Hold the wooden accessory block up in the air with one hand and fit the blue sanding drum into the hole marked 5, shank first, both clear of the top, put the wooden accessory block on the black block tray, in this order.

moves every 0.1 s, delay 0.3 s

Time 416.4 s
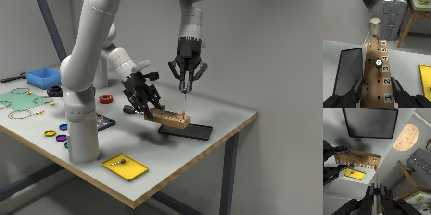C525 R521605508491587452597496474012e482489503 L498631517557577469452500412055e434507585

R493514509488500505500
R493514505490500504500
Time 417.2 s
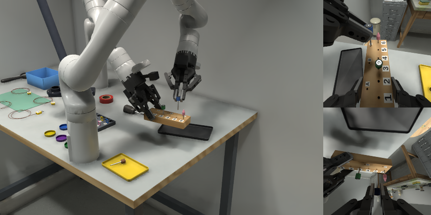C525 R516615513482567428597500476012e499505525 L498631517557577469452500412055e434507585

hold
hold
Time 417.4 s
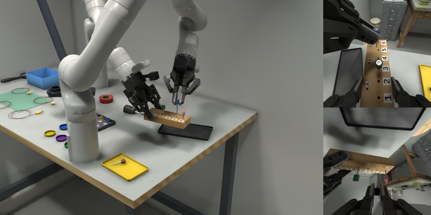C525 R516616511482567428597500476012e499505524 L498631517557577469452500412055e434507585

R500500500
hold
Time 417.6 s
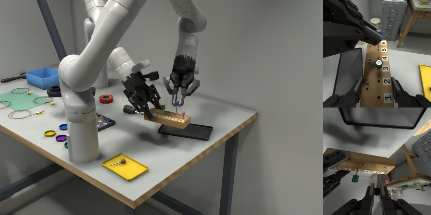C525 R515617510482567428597500476012e499505524 L498631517557577469452500412055e434507585

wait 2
R500502500
R500503500
R500503500
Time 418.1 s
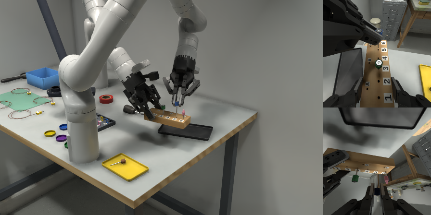C525 R515617510482567428597500476012e499505524 L498631517557577469452500412055e434507585

R500503500500500499500
hold
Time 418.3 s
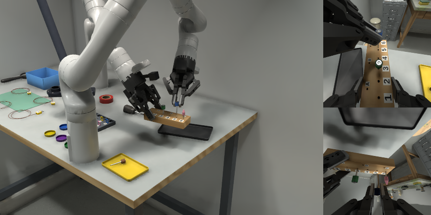C525 R515617510482567428597500476012e499505524 L498631517557577469452500412055e434507585

hold
hold
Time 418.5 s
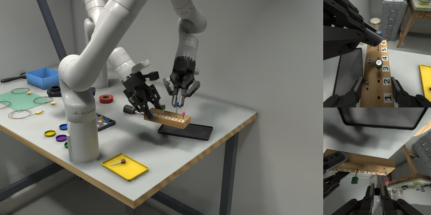C525 R515618510482567428597500476012e500505524 L498631517557577469452500412055e434507585

hold
hold
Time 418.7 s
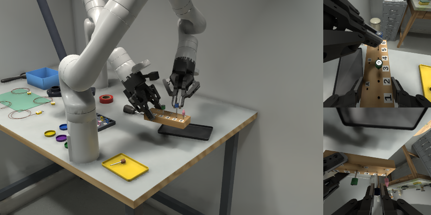C525 R515618510483567428597499476012e500506525 L498631517557577469452500412055e434507585

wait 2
R500500500501500500500
hold
R500500500501500500500
hold
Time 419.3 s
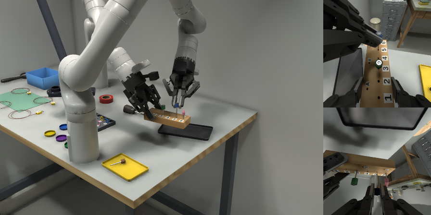C525 R515618510483567428597499476012e500506525 L498631517557577469452500412055e434507585

hold
R500501500
